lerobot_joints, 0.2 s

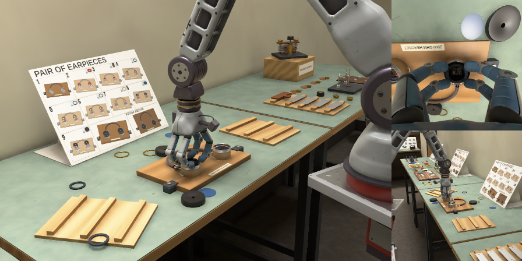R joints 60 34 120 -1 26 -78, 511 -404 866, 0 0 -100, 94 33 0, 26, tips 19 -22 130, 18 20 130, -18 20 130, -18 -20 130. Torso joints 428. Camera 1047 502 1336, -49 -80 -34, -85 53 -2
{"j1.pos": 59.5, "j2.pos": 33.7, "j3.pos": 120.4, "j4.pos": -0.6, "j5.pos": 26.0, "j6.pos": -78.1, "grip.pos": 21, "thumb_x.pos": 18.6, "thumb_y.pos": -21.5, "thumb_z.pos": 130.1, "index_x.pos": 18.4, "index_y.pos": 20.4, "index_z.pos": 130.0, "middle_x.pos": -18.4, "middle_y.pos": 20.2, "middle_z.pos": 130.1, "ring_x.pos": -18.4, "ring_y.pos": -19.9, "ring_z.pos": 130.0, "t1.pos": 427.7}

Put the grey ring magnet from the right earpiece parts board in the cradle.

{"j1.pos": 59.5, "j2.pos": 33.6, "j3.pos": 120.4, "j4.pos": -0.6, "j5.pos": 25.9, "j6.pos": -78.1, "grip.pos": 20, "thumb_x.pos": 18.6, "thumb_y.pos": -22.3, "thumb_z.pos": 130.0, "index_x.pos": 18.4, "index_y.pos": 20.5, "index_z.pos": 129.5, "middle_x.pos": -18.4, "middle_y.pos": 20.2, "middle_z.pos": 129.9, "ring_x.pos": -18.4, "ring_y.pos": -18.7, "ring_z.pos": 129.6, "t1.pos": 427.7}
